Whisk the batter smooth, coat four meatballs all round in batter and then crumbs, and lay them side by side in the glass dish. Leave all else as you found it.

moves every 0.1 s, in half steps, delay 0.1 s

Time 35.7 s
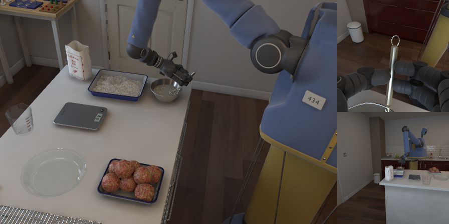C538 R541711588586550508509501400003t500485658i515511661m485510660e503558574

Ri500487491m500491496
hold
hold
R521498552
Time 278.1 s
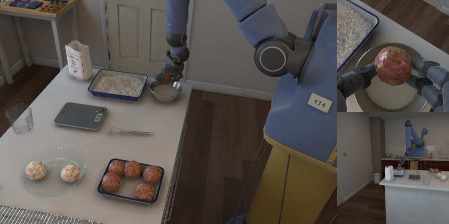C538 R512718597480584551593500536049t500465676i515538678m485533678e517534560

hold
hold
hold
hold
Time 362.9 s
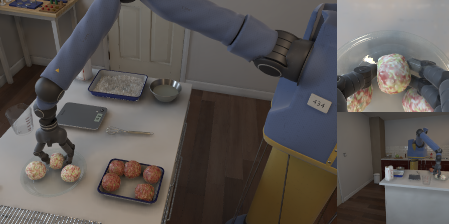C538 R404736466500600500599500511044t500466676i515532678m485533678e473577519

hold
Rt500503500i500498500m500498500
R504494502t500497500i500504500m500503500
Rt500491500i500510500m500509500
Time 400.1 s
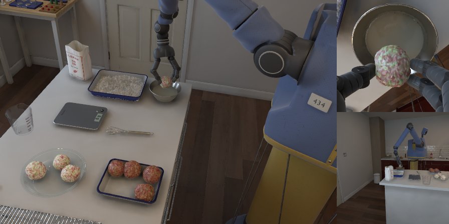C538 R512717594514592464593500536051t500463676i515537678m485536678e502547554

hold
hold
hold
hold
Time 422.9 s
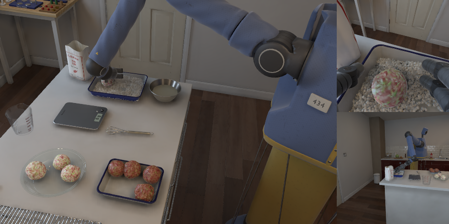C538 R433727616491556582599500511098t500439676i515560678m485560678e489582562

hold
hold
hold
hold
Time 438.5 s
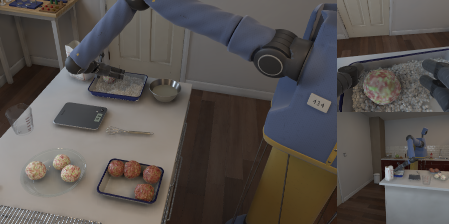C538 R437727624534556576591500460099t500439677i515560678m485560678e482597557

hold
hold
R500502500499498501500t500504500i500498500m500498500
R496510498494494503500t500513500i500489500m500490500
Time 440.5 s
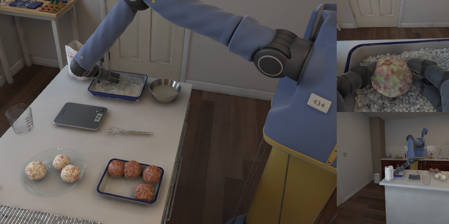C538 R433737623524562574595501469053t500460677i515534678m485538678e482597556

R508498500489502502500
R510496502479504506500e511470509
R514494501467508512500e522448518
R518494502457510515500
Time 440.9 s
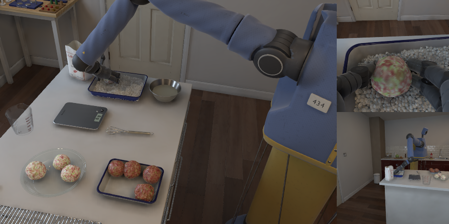C538 R435737623523573565594501466053t500460677i515533678m485538678e484587557

R523492504453510517500
R521492505456508517500
R518494505457508518500
R518494505458508517500
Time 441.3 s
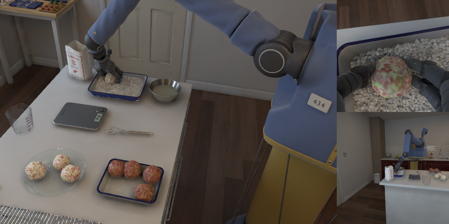C538 R438737623515591537592501460053t500460676i515533678m485538678e494572564

R518494505461508517500
R518494505464508517500
R518496505465508516500
R517494503465508516500
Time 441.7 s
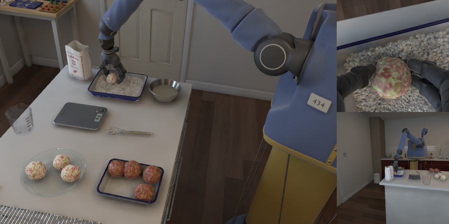C538 R441736623505599512589500454052t500461676i515533678m485538678e505566575

R517496503468506516500
R515496505471506516500
R514496503472508517500
R513496502472506517500
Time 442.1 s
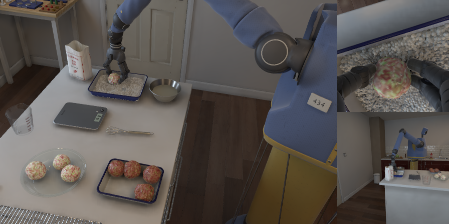C538 R443736624494599490586500450052t500461676i515533678m485538678e518567588

R514496503472506517500
R515498502474506516500
R515498502474506516500
R514498501474506516500
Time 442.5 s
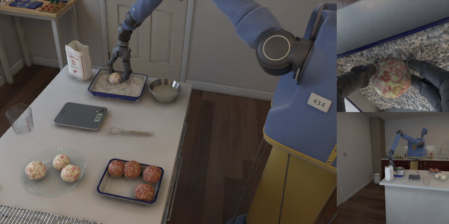C538 R446736624481594472584500446052t500461676i515533678m485538678e531572601

R514498501474508516500
R514498501474508519500
R514498501474506519500
R514500501474506519500
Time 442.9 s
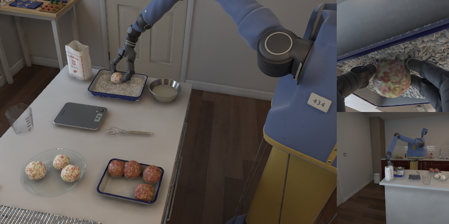C538 R448736624468584456581500441052t500461676i515533678m485538678e547582613

R513500499475506520500i500499500
R513500499477506519500
R513498496480506516500
R509498497485504511500
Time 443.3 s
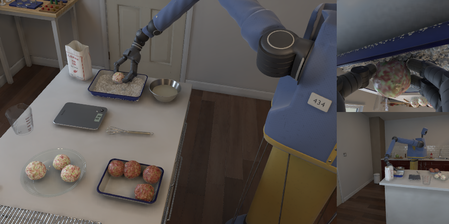C538 R450737624455570444578500438052t500461676i515533678m485538678e562595622

Rt500504499
R500496497499500501500
hold
R503496497
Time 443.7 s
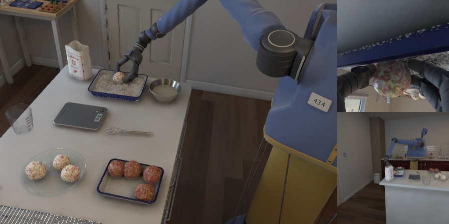C538 R451737624454567442578500437051t500462676i515533678m485538678e565598624

hold
hold
R502494496
hold
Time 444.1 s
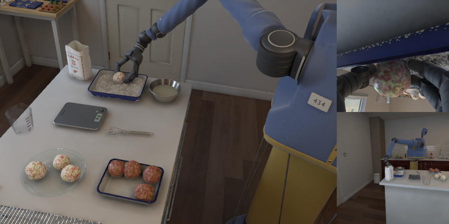C538 R451737624454567442578500437051t500462676i515533678m485538678e565598624

hold
hold
hold
hold
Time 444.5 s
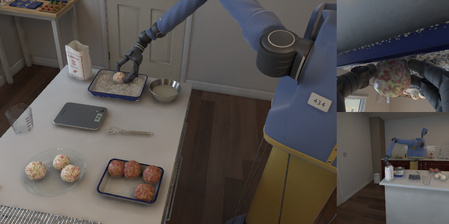C538 R451737624454567442578500437051t500462676i515533678m485538678e565598624

hold
hold
R503494497t500503500i500500499m500496499
Rt500495501i500508501m500504500
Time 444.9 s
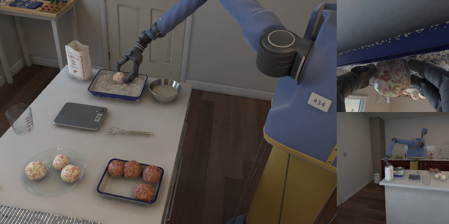C538 R451737623454567442578500437051t500462676i515533678m485538678e565598624

R500492497t500484501i500520501m500515500
R500492497t500479500i500525501m500521500
R500492497t500482500i500520500
R500492497501500499500t500490499
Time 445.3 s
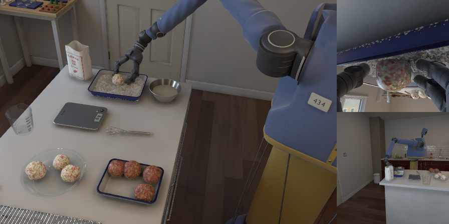C538 R451736623454567442578500437090t500443677i515555679m485556679e565597624

R500488497510500493500e481482491
R500486494519500485500e461448476
R497484491525500480500
R497484491525500480500
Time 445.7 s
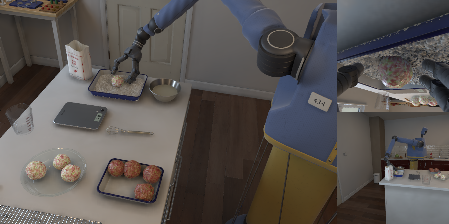C538 R451734623460577451578500437098t500439676i515559678m485559678e558586619

R497484494525500480500
R497486494525500480500
R497486494525500480500
R499486493525500480500
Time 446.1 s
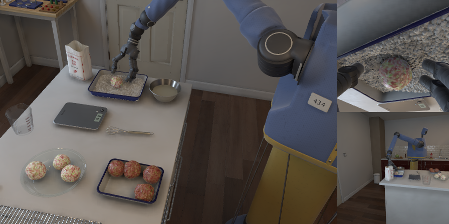C538 R451732623473590466578500437098t500439676i515559678m485559678e545571608

R499486493525500480500
R497486491525500480500
R497486491526500478500
R497486494526500478500
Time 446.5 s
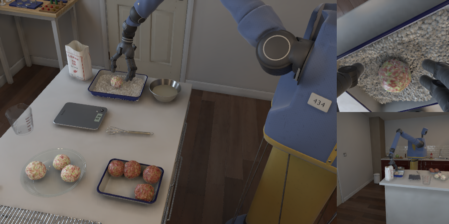C538 R451729623487598484578500437098t500439676i515559678m485559678e531560595

R499488493526500478500
R497490494526500478500
R497492494529500478500
R497494494529500476500
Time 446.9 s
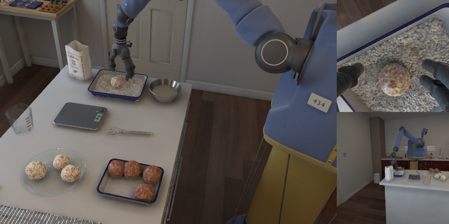C538 R450728623502600503578500437098t500439676i515559678m485559678e517556581

R497492494529500476500
R497494494528500477500
R499496493529500478500
R500500494531500477500
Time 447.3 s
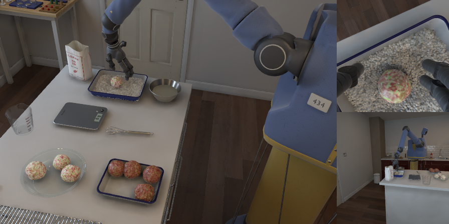C538 R450727622519595524578500437098t500439676i515559678m485559678e503559568

R499500496529500476500
R499500496528500477500
R500500497526500478500
R502500496525500480500
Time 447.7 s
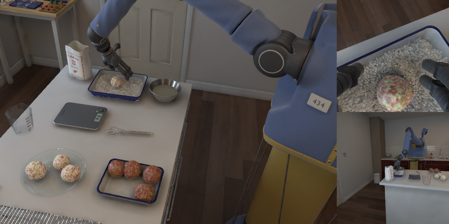C538 R450727622534584542578500437098t500439676i515559678m485559678e491568557

R502500496525500480500
R501500499526500481500
R501502499525500482500
R501500499523500481500
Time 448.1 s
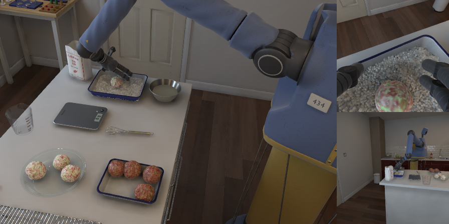C538 R449727621545570556578500437098t500439676i515559678m485559678e482582550

R501500499522500482500
R503500500520500484500
R504498502515500489500
hold
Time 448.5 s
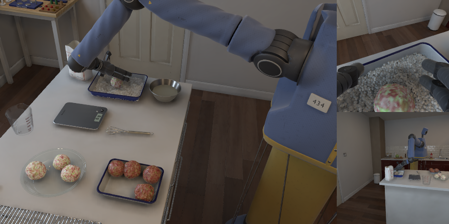C538 R449727622552557564578500437098t500439676i515559678m485559678e478596549

hold
hold
hold
hold
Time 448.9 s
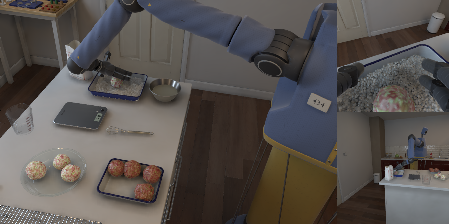C538 R450727622552556564578500437098t500439676i515559678m485559678e478597549

hold
hold
hold
hold
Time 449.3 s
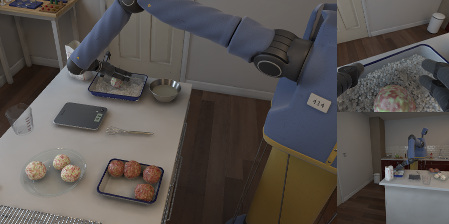C538 R449727622552556565578500437098t500439676i515559678m485559678e478597549

hold
hold
hold
hold
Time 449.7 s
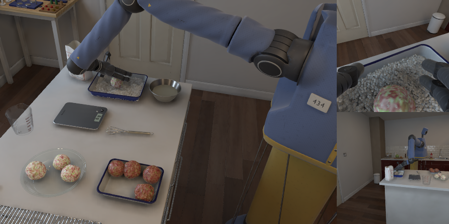C538 R449727622552556565578500437098t500439676i515559678m485559678e478597549

hold
hold
hold
hold
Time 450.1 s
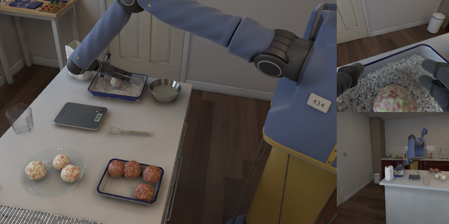C538 R449727622552556565578500437098t500439676i515559678m485559678e478597549

hold
hold
hold
hold
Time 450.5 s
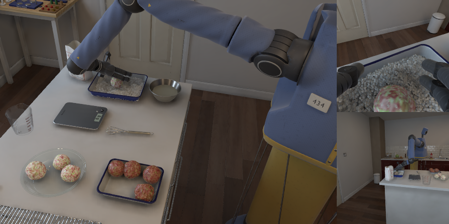C538 R449727622552556565578500437098t500439676i515559678m485559678e478597549

hold
hold
hold
hold
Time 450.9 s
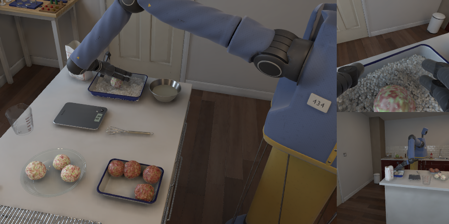C538 R449727622552556565578500437098t500439676i515559678m485559678e478597549

hold
hold
hold
hold
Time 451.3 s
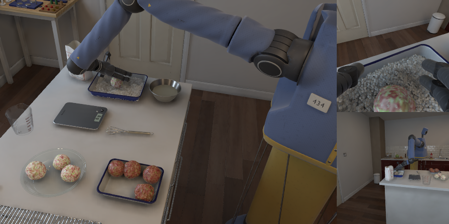C538 R449727622552556565578500437098t500439676i515559678m485559678e478597549

hold
hold
hold
hold
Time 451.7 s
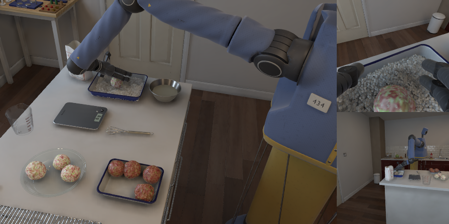C538 R449727622552556565578500437098t500439676i515559678m485559678e478597549

hold
hold
hold
hold
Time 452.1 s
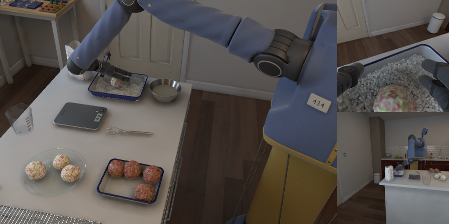C538 R449727622552556565578500437098t500439676i515559678m485559678e478597549

hold
hold
hold
hold
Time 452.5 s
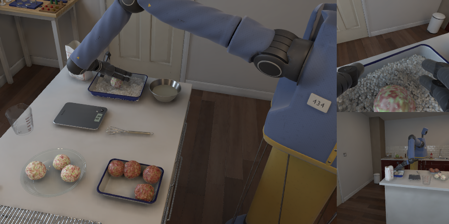C538 R449727622552556565578500437098t500439676i515559678m485559678e478597549

hold
hold
hold
hold
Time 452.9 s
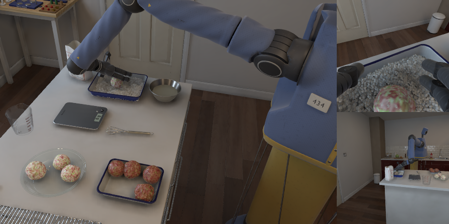C538 R449727622552556565578500437098t500439676i515559678m485559678e478597549

hold
hold
hold
hold
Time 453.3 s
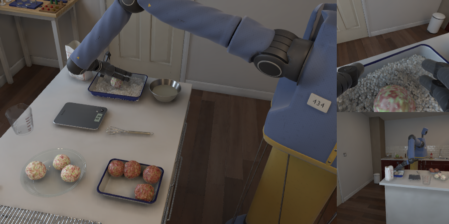C538 R449727622552556565578500437098t500439676i515559678m485559678e478597549

hold
hold
hold
hold
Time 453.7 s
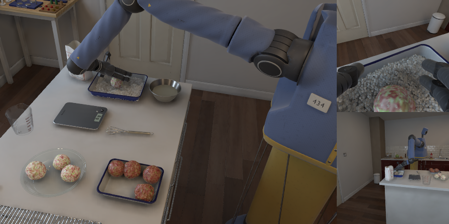C538 R449727622552556565578500437098t500439676i515559678m485559678e478597549

hold
hold
hold
hold
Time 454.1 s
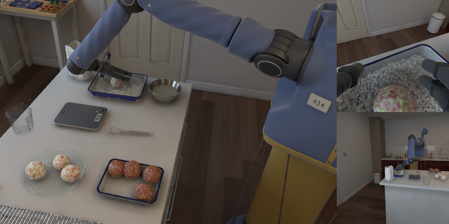C538 R449727622552556565578500437098t500439676i515559678m485559678e478597549

hold
hold
hold
hold
